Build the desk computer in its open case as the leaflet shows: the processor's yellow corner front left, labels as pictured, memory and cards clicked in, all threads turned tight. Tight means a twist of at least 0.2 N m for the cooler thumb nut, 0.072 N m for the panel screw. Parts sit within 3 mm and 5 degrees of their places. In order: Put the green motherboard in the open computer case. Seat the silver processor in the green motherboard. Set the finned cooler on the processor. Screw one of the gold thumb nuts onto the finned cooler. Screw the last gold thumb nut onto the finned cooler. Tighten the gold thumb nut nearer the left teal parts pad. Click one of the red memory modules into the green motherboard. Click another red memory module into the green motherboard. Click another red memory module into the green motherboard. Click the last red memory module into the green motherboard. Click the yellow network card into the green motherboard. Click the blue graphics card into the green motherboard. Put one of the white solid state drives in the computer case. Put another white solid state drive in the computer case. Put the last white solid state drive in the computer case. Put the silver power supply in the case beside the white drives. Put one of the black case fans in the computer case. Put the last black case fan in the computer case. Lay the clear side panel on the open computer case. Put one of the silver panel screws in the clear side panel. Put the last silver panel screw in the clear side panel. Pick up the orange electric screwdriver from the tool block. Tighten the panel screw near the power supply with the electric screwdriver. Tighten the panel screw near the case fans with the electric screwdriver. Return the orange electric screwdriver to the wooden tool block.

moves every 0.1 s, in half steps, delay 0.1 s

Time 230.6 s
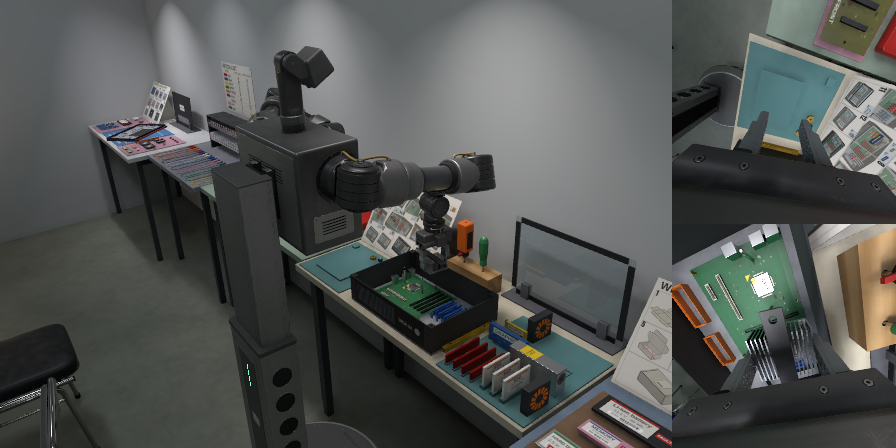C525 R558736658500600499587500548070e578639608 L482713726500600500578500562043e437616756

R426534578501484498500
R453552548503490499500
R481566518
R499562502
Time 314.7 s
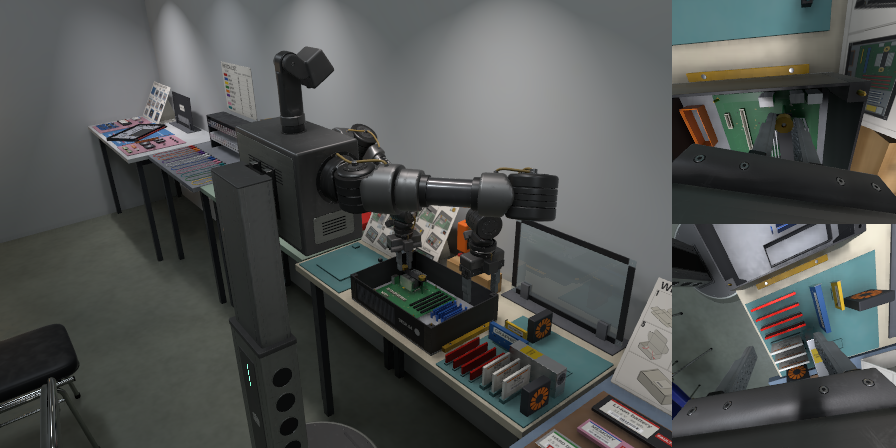C525 R581713570500600500590500544080e591620516 L541750678500600500600500509024e510642714

L502498501500534500500
hold
hold
L502498501501530498500
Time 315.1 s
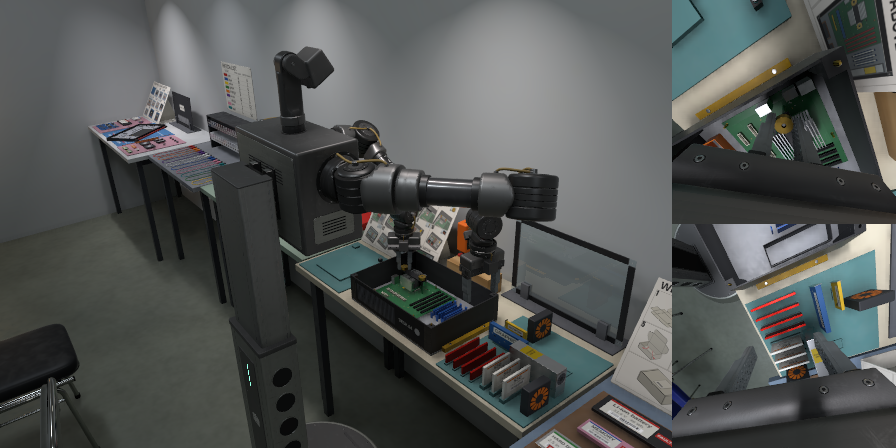C525 R581713570500600500590500544080e591620516 L541750678500600500599500486024e510641714

L502498501501554498500
L501498498500544500500
L500498500500520500500
hold
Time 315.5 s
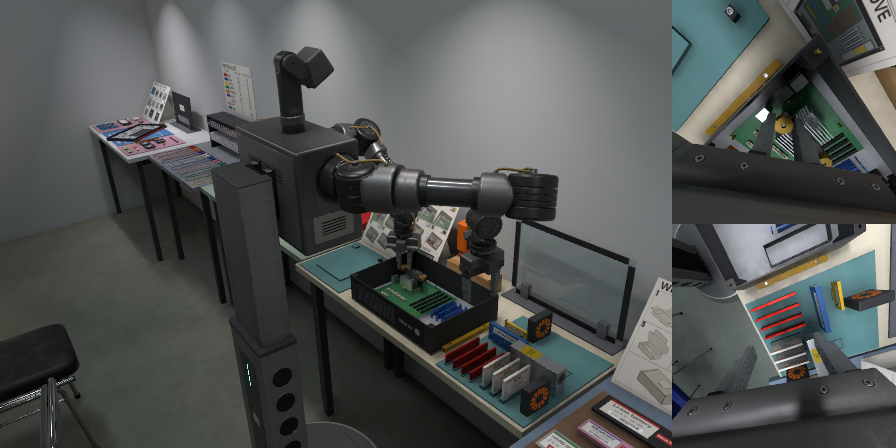C525 R581713570500600500590500544080e591620516 L541750678500600500592500460023e511639713

hold
L500498500500524500500
L500498500500546500500e509484489
L500500500500538500500
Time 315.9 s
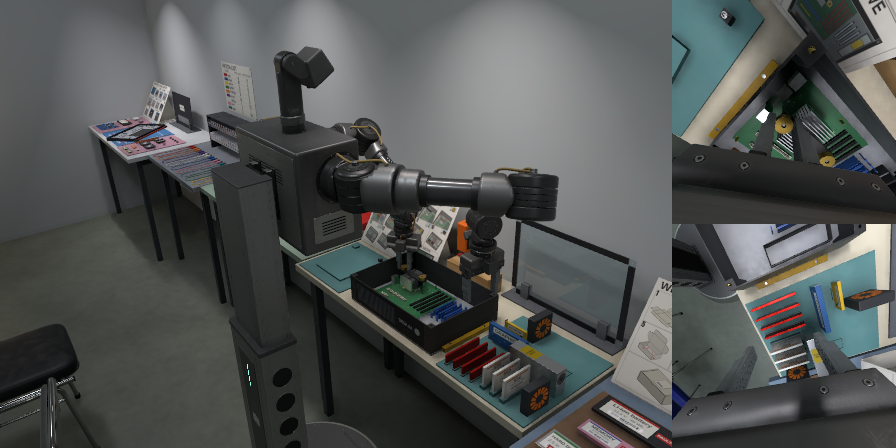C525 R581713570500600500590500544080e591620516 L541750678500600500589500454023e512639712

hold
L500500500500506500500
hold
hold
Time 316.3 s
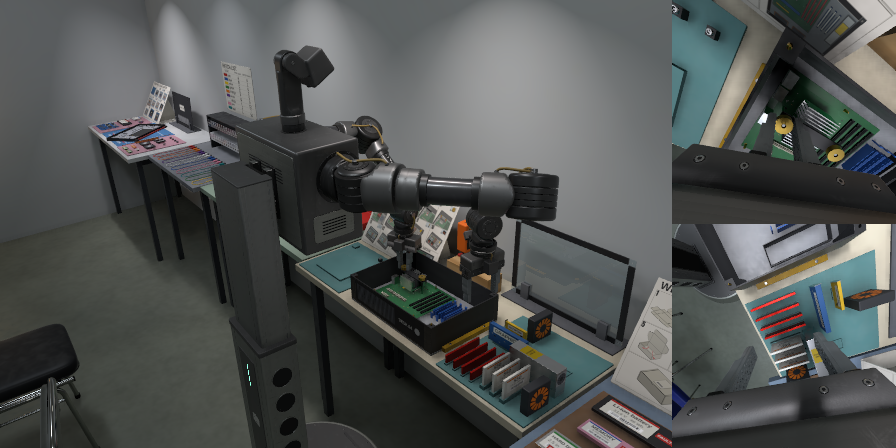C525 R581713570500600500590500544080e591619516 L542750678500600500580500440022e513637711

L500500500500502500511
hold
hold
hold
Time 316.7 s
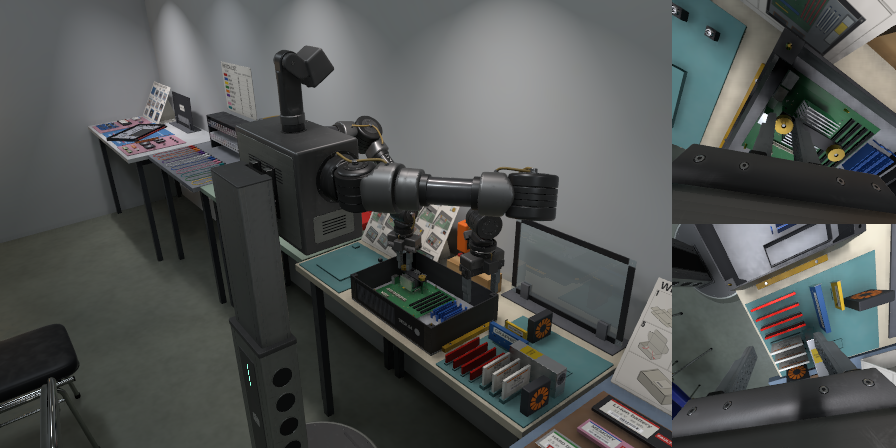C525 R581713570500600500590500544080e591619516 L542750678500600500580500440034e513637711

hold
hold
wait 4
R496510502500514500500 L497486501
R494522506500532500500 L495468504
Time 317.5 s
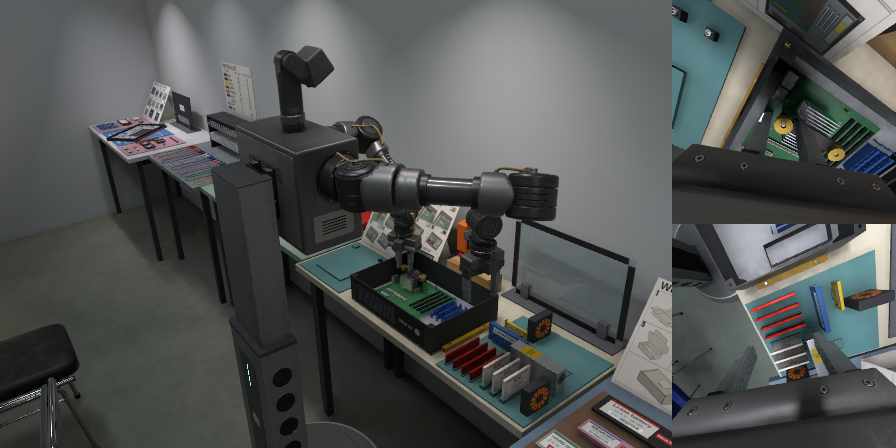C525 R581713570500600500590500543080e591619516 L542750678500600500580500440033e513637711

R486538510500558500500 L477446521500494500500
R482552512500580500500 L450434539500486500500
R477560516500594500500e511538531 L426436561500478500500
R477562516500598500460e508542532 L410446574500476500500
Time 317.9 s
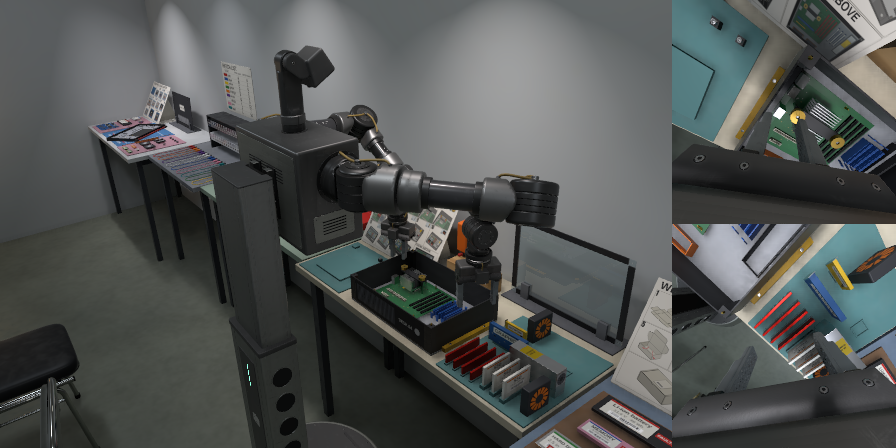C525 R579722572500600500600500500080e592625519 L535739683501600500583500445033e509629718

R476564518500598500460e507544533 L402452579499474502500e410470596
R476564515500596500460 L402454579499474502500
R479566513501586498460 L403456577499474502500e382480587
R483570511501572498465 L399454579499472502500e372486580
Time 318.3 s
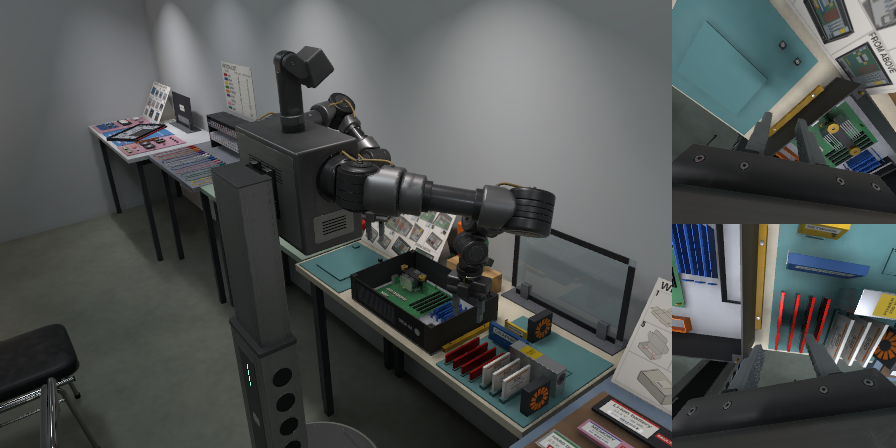C525 R573737576500600500573500431043e594636528 L513727702501600500593499463033e485620741

R489574505501544498500 L402454579500474500500e365484569
R493574503500520500500 L403454577502474501500e360482558
R500560500 L403454577502474501500e354488547
R500540500 L408458573499474502500
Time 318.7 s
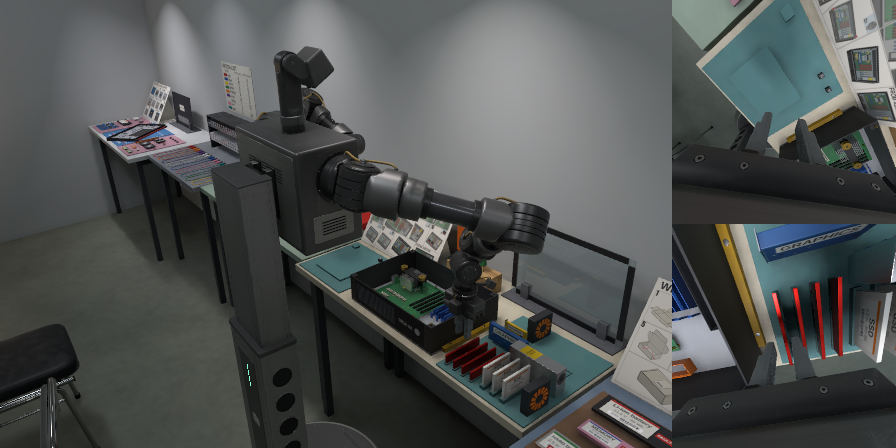C525 R572751577500600499557499418022e592646531 L493718717501600500598499481033e455617754

R500522500 L428468558499480502500
L451478537499488502500
L478488519502494501500
hold
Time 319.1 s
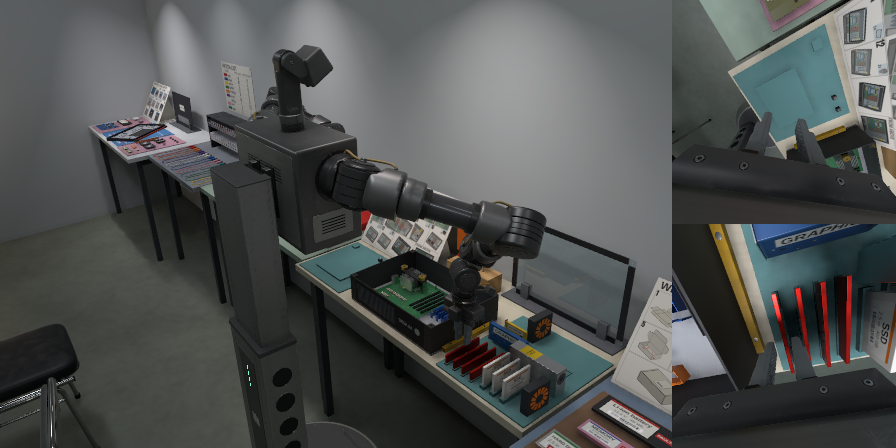C525 R572754577500600499557500418022e592648531 L482713726501600499600499491033e438616756

L503500499
hold
hold
hold
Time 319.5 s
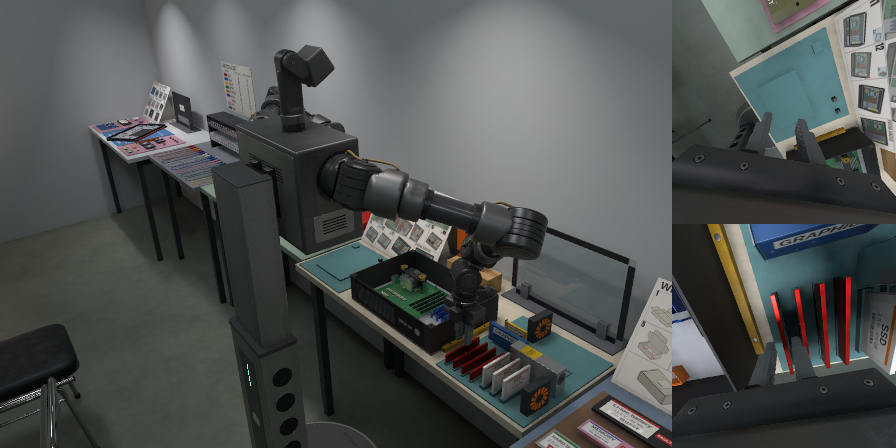C525 R572754577500600500557500418022e592648531 L482713726500600500600500492033e437615756

hold
R500498500 L500500500
hold
hold
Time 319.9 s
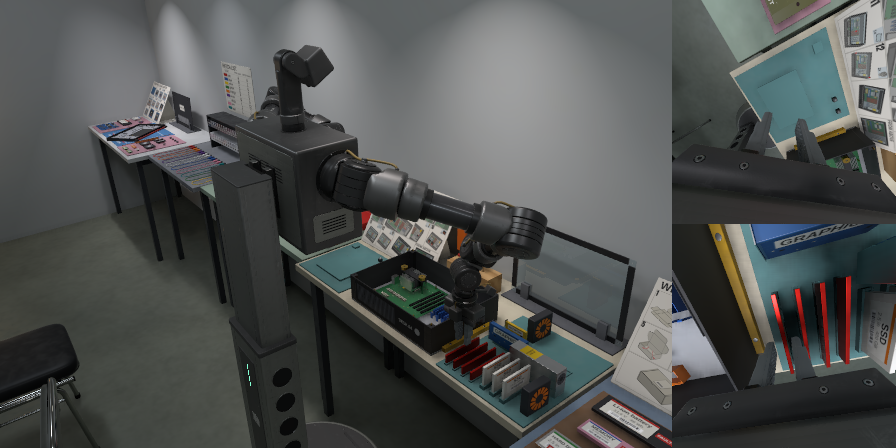C525 R572754577500600500557500418022e592648531 L482713726500600500600500492033e437615756

hold
R497514498500502500500
R497530498
R497536498
R500530500
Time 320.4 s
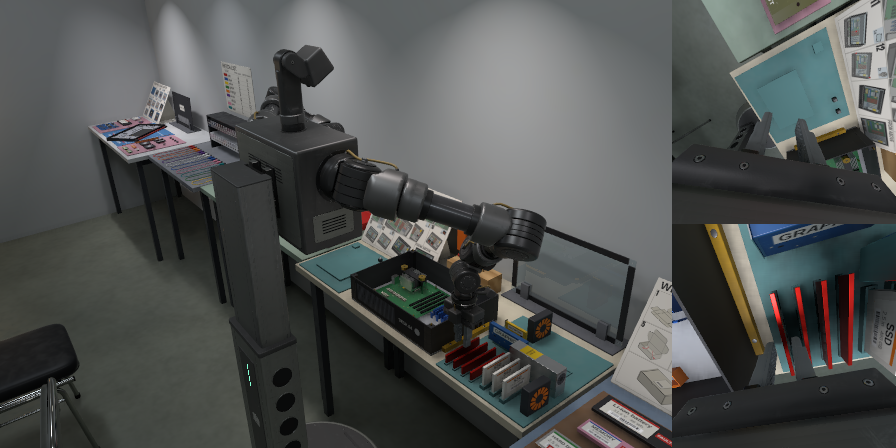C525 R572758576500600499556500417022e591651531 L482713726500600500600500492033e437615756

R500522500
R500514500
hold
hold
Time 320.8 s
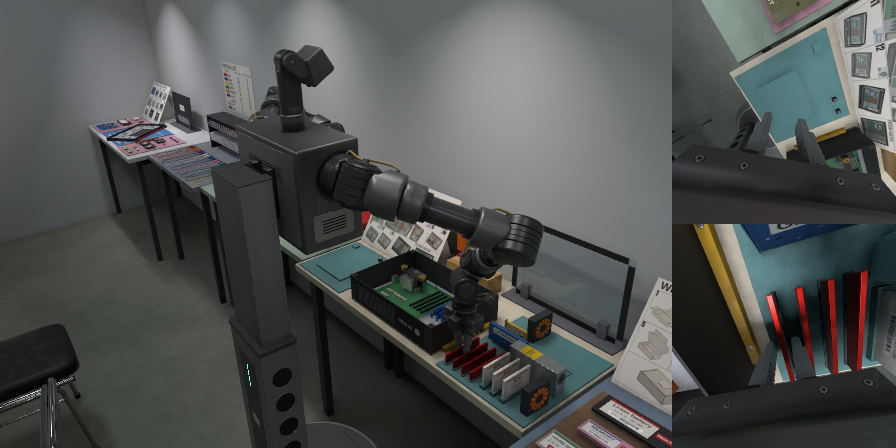C525 R572762576500600500556500417022e591653532 L482713726500600500600500492033e437615756

R500500500
R500500500500500500478
hold
hold
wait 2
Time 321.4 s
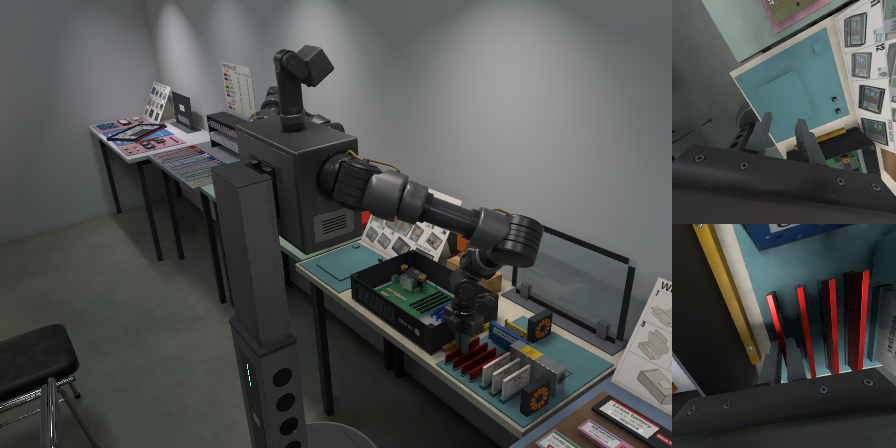C525 R572762576500600500556500417006e590653532 L482713726500600500600500492033e437615756

hold
hold
hold
R500482500
R500462500
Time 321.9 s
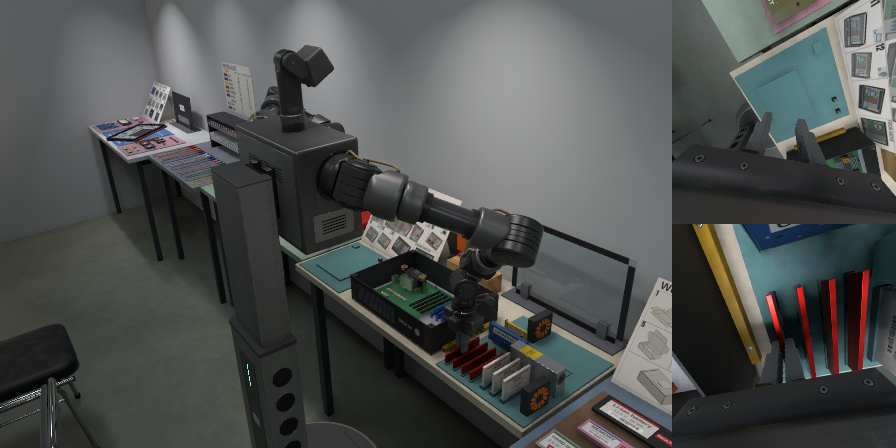C525 R572762576500600500556500417005e591652532 L482713726500600500600500492033e437615756

R500430500
R500408500500500500500
R500396500e517432489
R498398499e514432493
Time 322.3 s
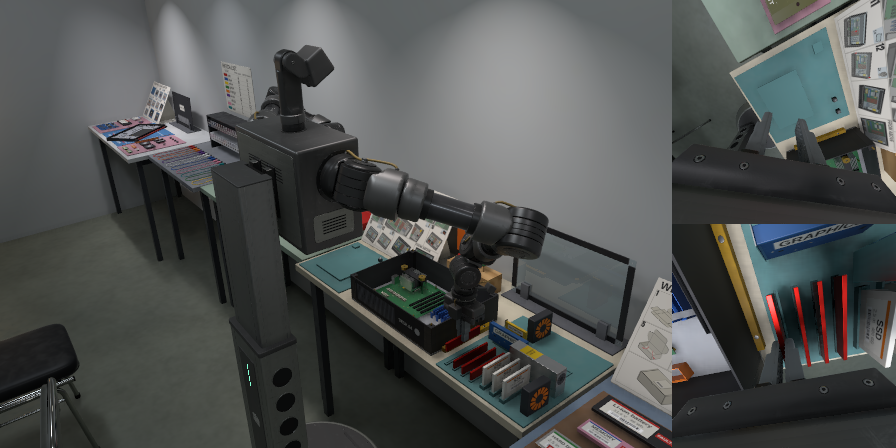C525 R572747576500600500556500417005e593642529 L482713726500600500600500492033e437616756

R498418499e511444495
R500446500
R501472498
hold
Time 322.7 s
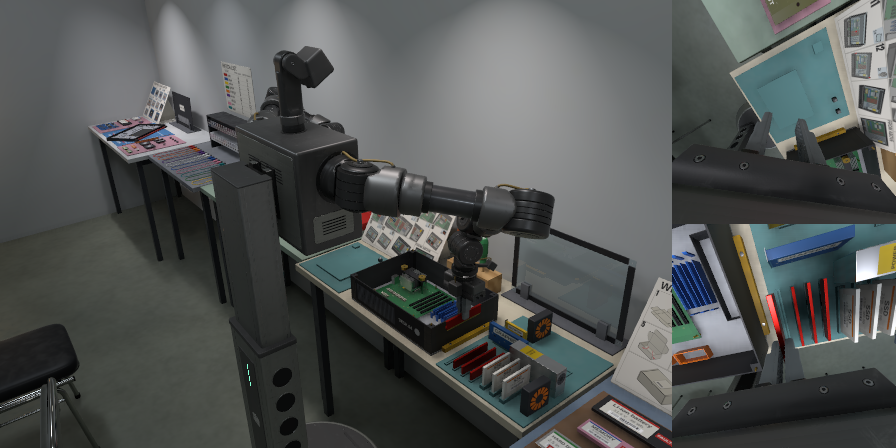C525 R572732576500600500556500417005e594634528 L482713726500600500600500492033e437616756

hold
hold
hold
R494500523
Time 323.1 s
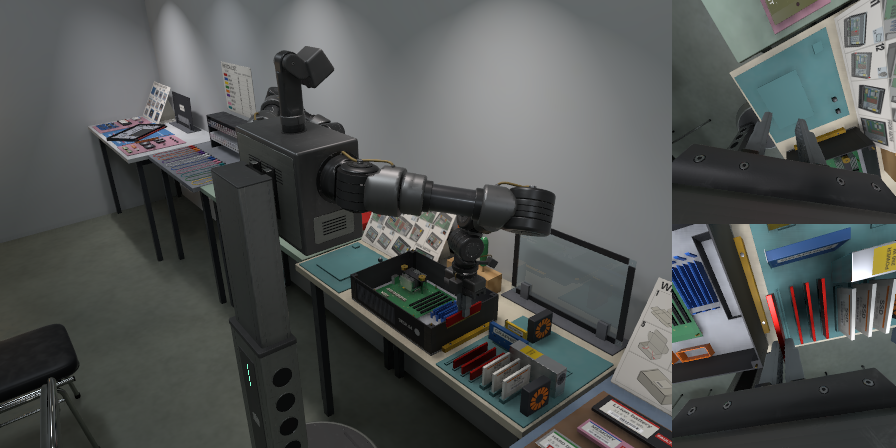C525 R572731576500600500556500417005e594633528 L482713726500600500600500492033e437616756

R489500548
R482504584
R477508614
R471516630e505520648
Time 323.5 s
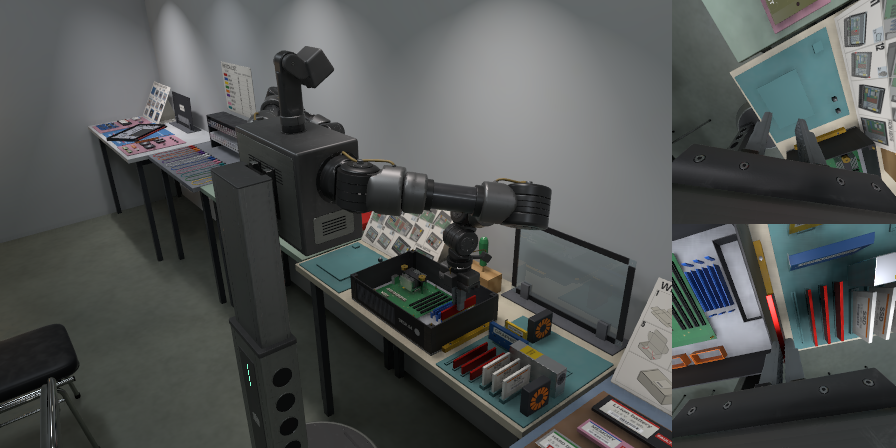C525 R569732591500600500556500417005e597636546 L482713726500600500600500492033e437616756

R471522634e493522647
R470528631e482524639
R470528631
R471528630
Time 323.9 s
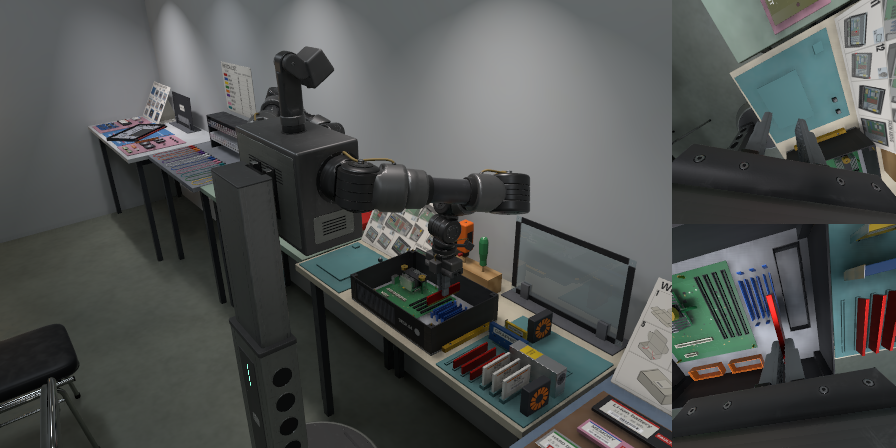C525 R563737615500600499556499417005e595639568 L482713726500600500600500492033e437616756

R471528630
R471530630
R474534622501502498500
R481550583
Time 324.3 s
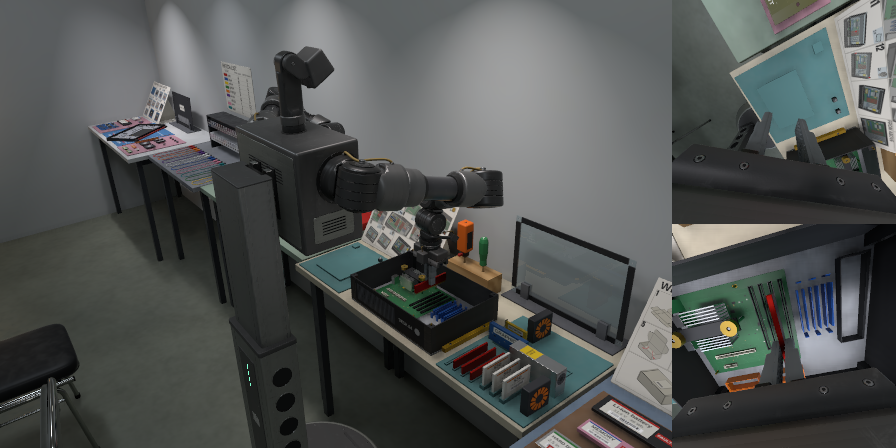C525 R556744645500600499556499417005e582647598 L482713726500600500600500492033e437616756

R491562542
R499558512
R503542499
R502522497
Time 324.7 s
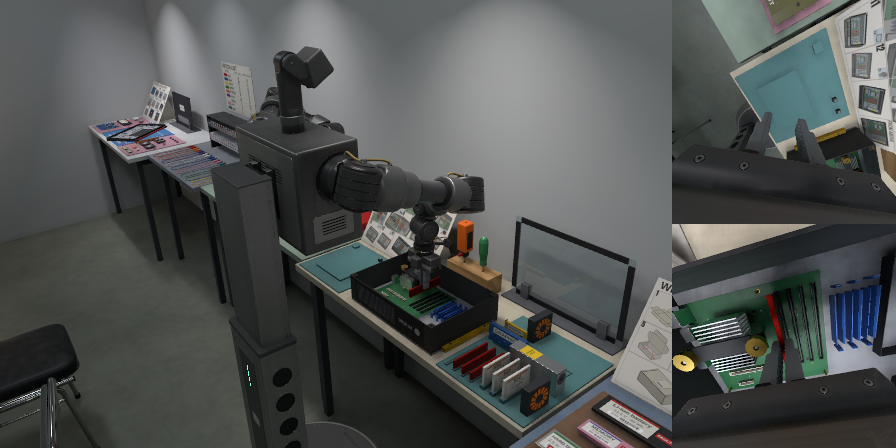C525 R555755650500600499555499417005e576654603 L482713726500600500600500492033e437616756

hold
hold
hold
R501500498
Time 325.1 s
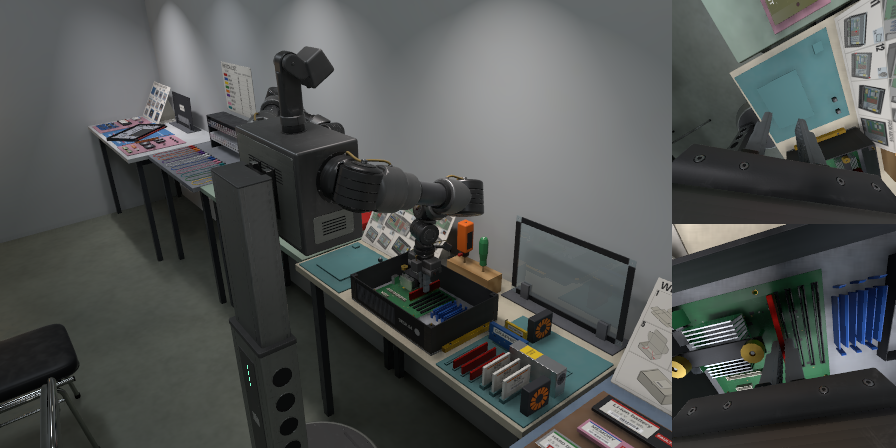C525 R555756650500600500556499417005e576655603 L482713726500600500600500492033e437616756

hold
hold
R503500499
hold
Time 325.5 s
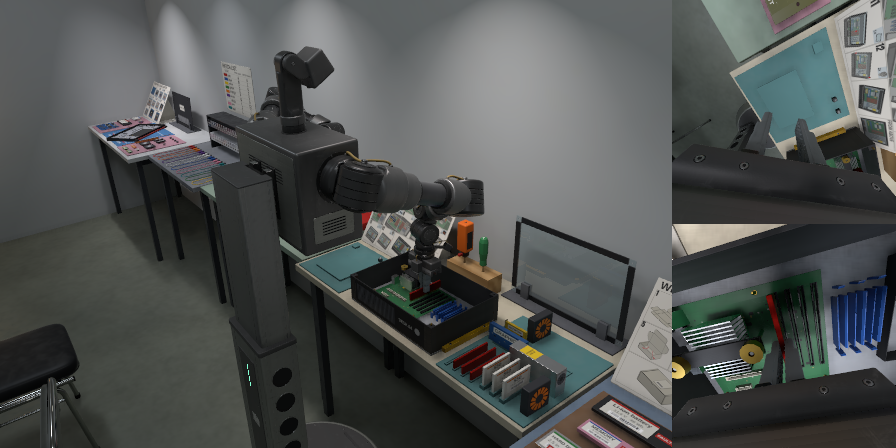C525 R555756650500600500556500417005e576655603 L482713726500600500600500492033e437616756

R501500498
hold
hold
hold
R500502500
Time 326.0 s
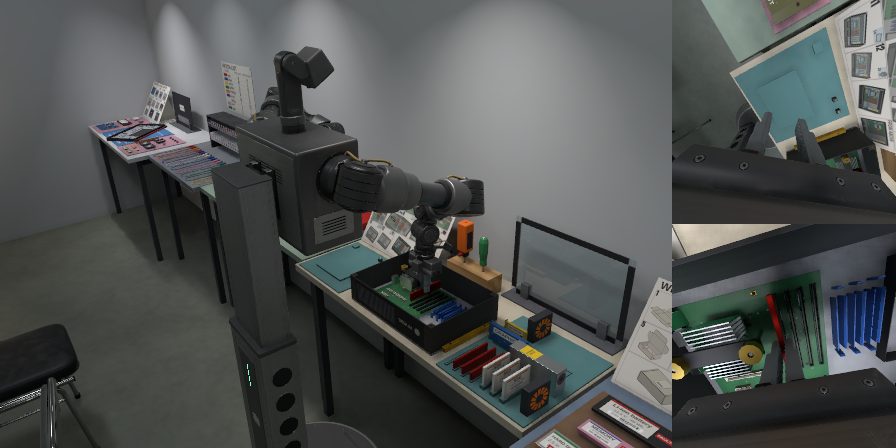C525 R556756650500600500555499417005e576655603 L482713726500600500600500492033e437616756

R501502498
R499506497502500501500
R499510497
R500514500
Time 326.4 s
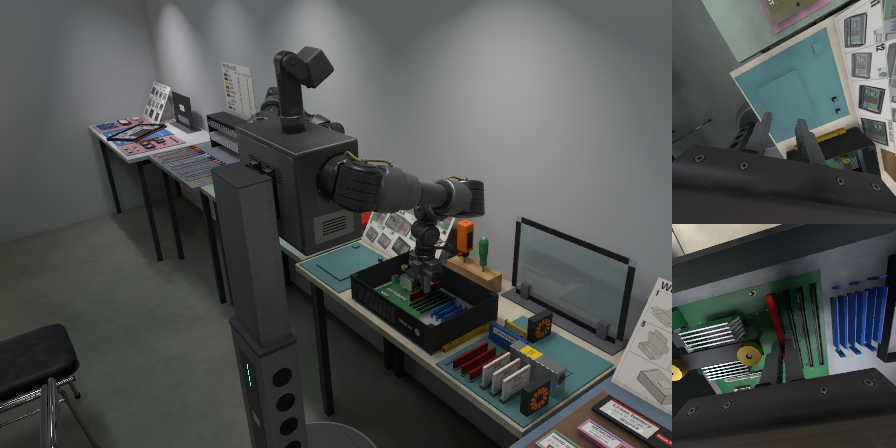C525 R556757650500600500555500417005e576656602 L482713726500600500600500492033e437616756

R500512500
R500510500
R500510500
hold
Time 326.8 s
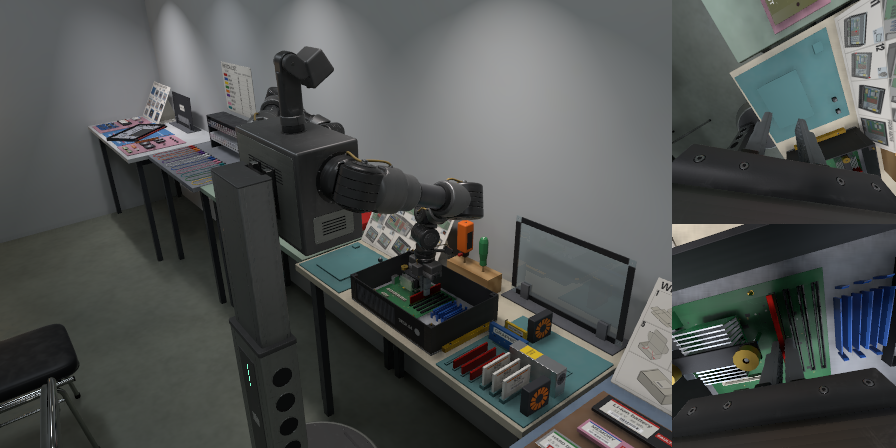C525 R556759650500600500555500417005e576657602 L482713726500600500600500492033e437616756

hold
hold
R500510500
R501516498
R501520498e493506507
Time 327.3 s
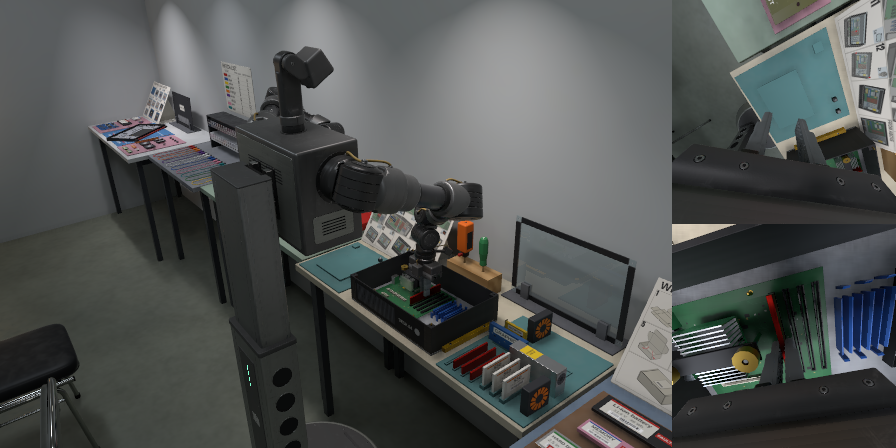C525 R555760650500600500555500417005e575658602 L481713726500600500600500492033e437616756

R501524498
hold
hold
hold
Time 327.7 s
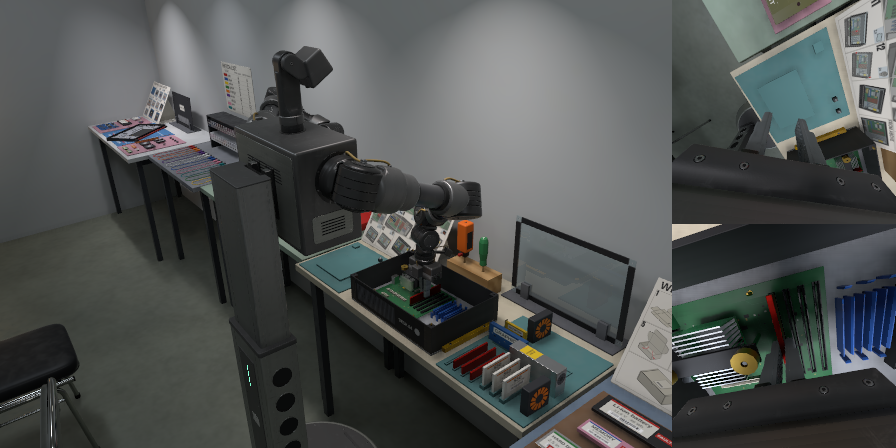C525 R555761650500600500555500417006e575657603 L481713726500600500600500492033e437616756

hold
R501510498
R501504498
R501498498
R501496498
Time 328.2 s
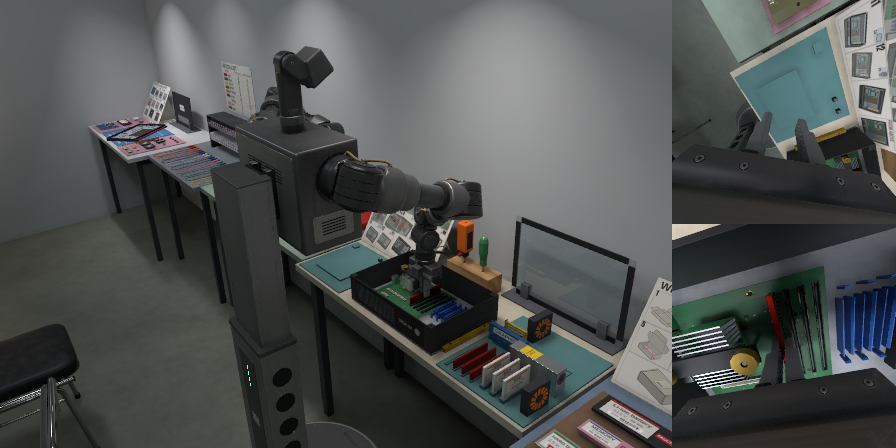C525 R555761650500600500555500417005e575657603 L482713726500600500600500492033e437616756

R501494498
hold
hold
R500496500
hold
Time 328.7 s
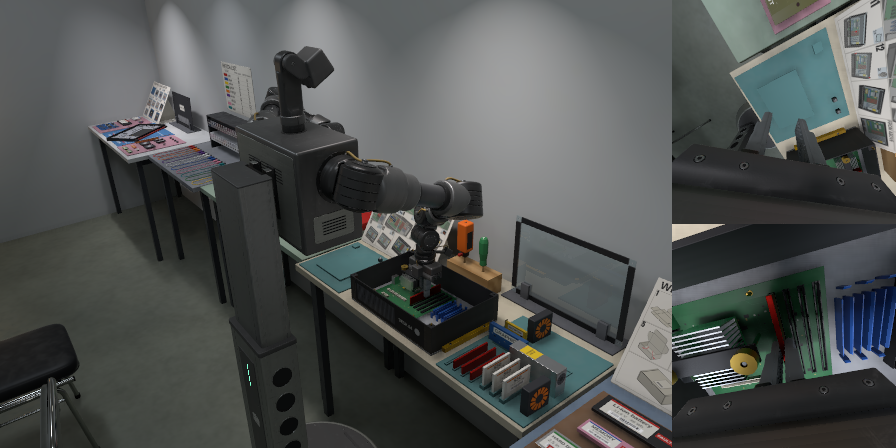C525 R556760650500600500555500417005e575657603 L482713726500600500600500492033e437616756

R500498500
R500500500
R500502500
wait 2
R500500500500500500510
R500500500500500500505
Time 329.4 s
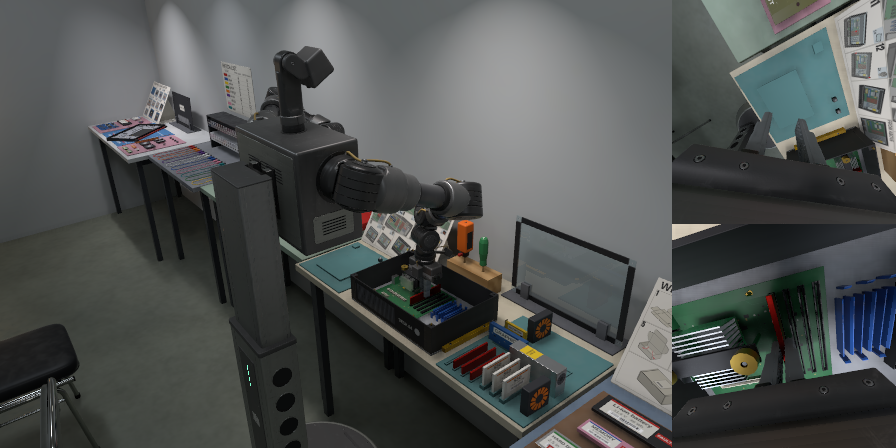C525 R556761650500600500555500417005e575657603 L482713726500600500600500492033e437616756

hold
hold
hold
hold
hold
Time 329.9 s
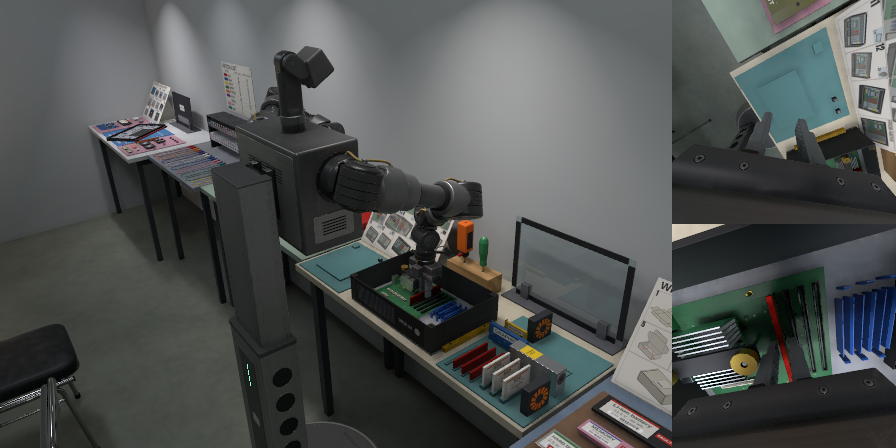C525 R556761650500600500555500417010e575657603 L482713726500600500600500492033e437616756

hold
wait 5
R499500502
hold
hold
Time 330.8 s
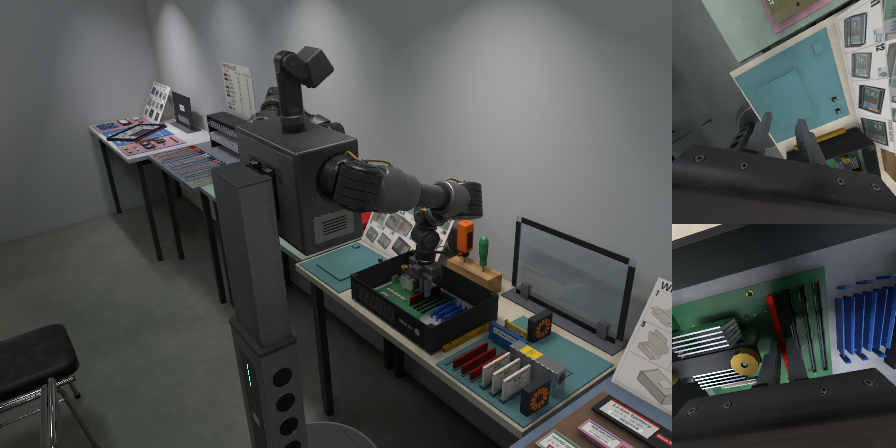C525 R556761650500600500555500417010e575657603 L482713726500600500600500492033e437616756

hold
R501482498
R501462498
R500432500
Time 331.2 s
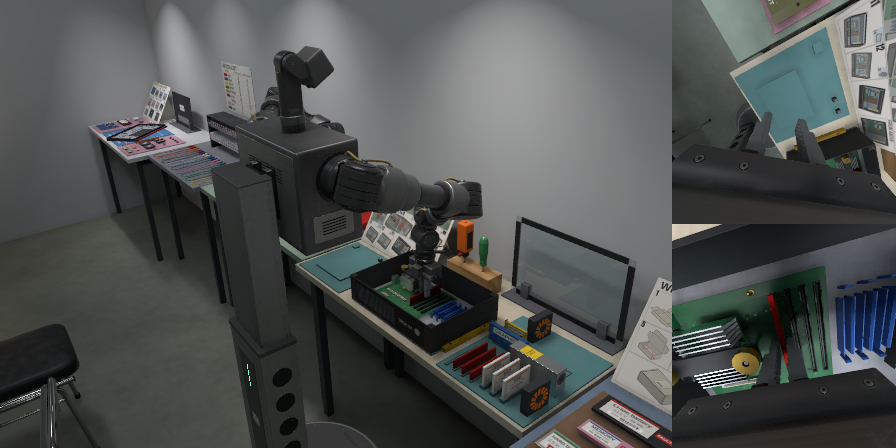C525 R556758650500600500555500417010e576655603 L482713726500600500600500492033e437616756

R502414494500500500512
R511424459
R520448420
R531472386
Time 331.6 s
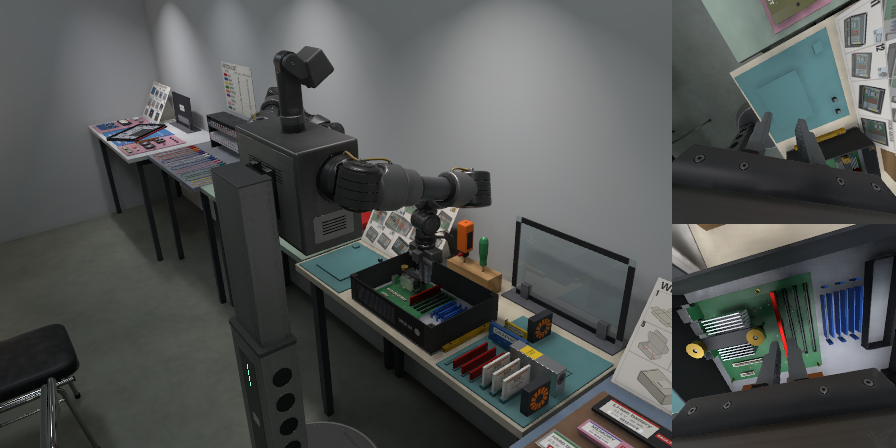C525 R556745647501600501556500417017e581647600 L482713726500600500600500492033e437616756

R537484366
R537492359499498502500e547484372
R536492360e537480369
R537490359e528478360
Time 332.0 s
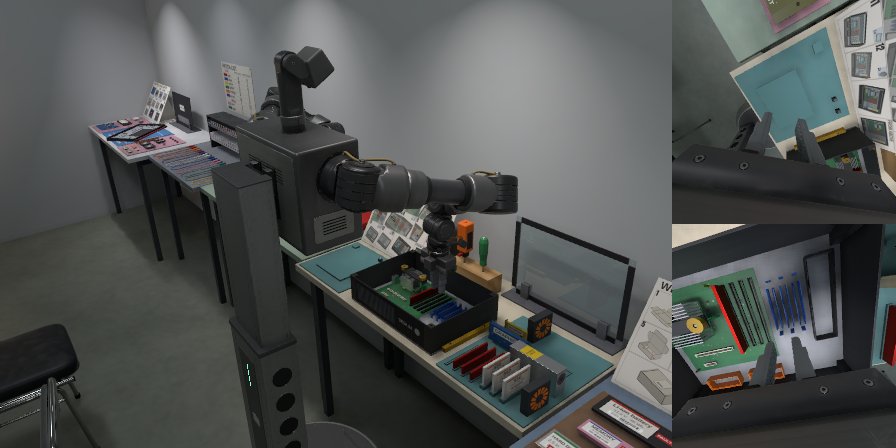C525 R563741622500600501556500417022e592644577 L482713726500600500600500492033e437616756

R536492360
R536502360
R534516366
R531546381
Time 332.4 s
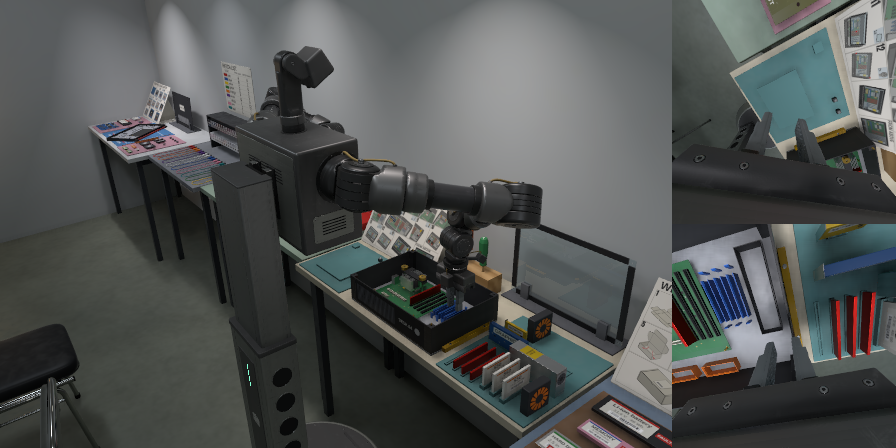C525 R572740590500600500556500417022e596640539 L482713726500600500600500492033e437616756

R528570396
R520568427498498499500e477526437
R512548457e487516469
R505524482
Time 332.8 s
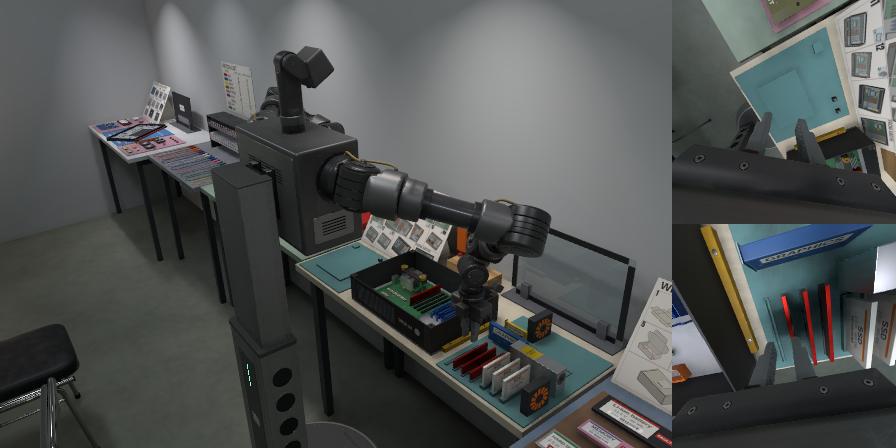C525 R577752571500600500557500418022e591645525 L482713726500600500600500492033e437616756

R500510493
hold
hold
R497506501
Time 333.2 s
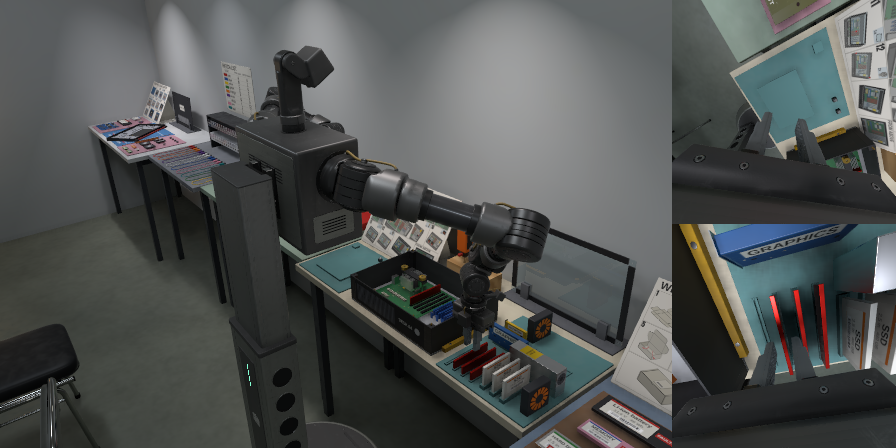C525 R577754570500600500557500418022e591646524 L482713726500600500600500492033e437616756

R494512501
R494516501
R497518501
R500524500
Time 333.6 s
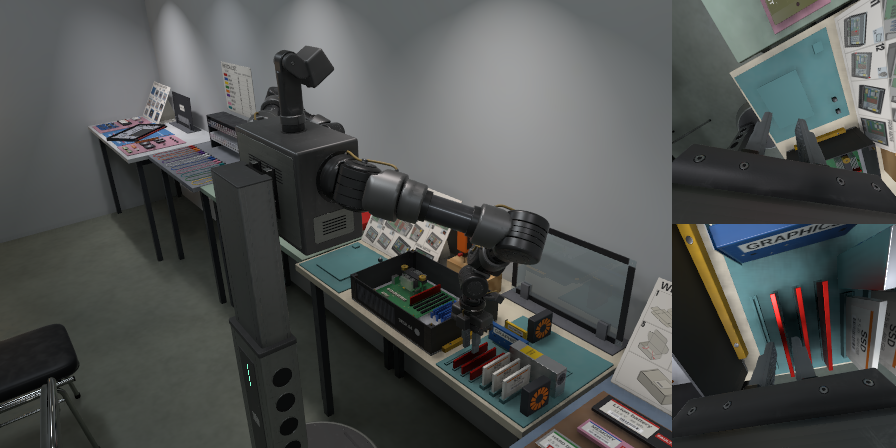C525 R576757570500600500557500418022e591647524 L482713726500600500600500492033e437616756

R501526498
R501522498
R500514500
hold
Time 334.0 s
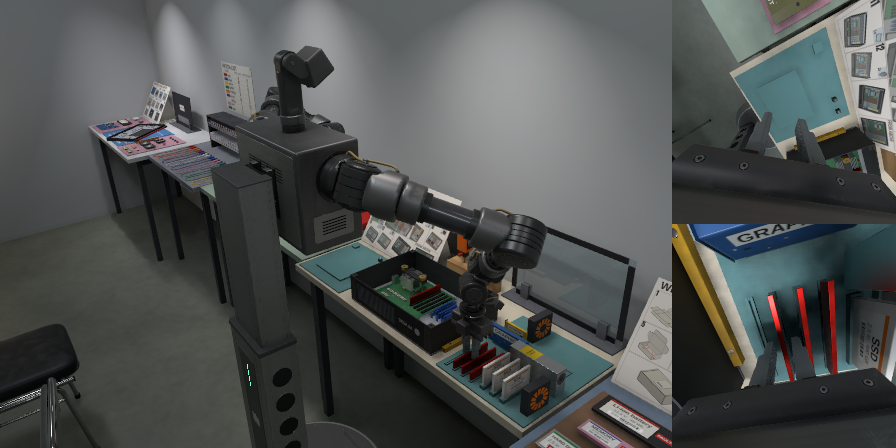C525 R576762570500600500557500418022e590650526 L482713726500600500600500492033e437616756

hold
hold
R500500500502502501478
hold
R498502499500500500500
